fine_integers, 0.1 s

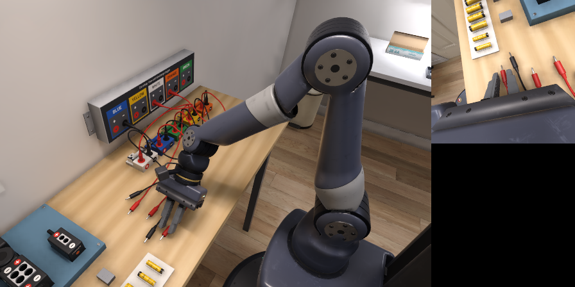R 403 204 25, 0 61 -79, 100 1 1, 17. Base. Camera 146 486 625, 35 -67 -66, -86 -51 7
40304,20428,2531,-18315,-18597,-6340,1735,0,0,0

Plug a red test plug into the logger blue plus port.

40296,20395,1880,-18312,-18607,-6339,1735,17,-4,3
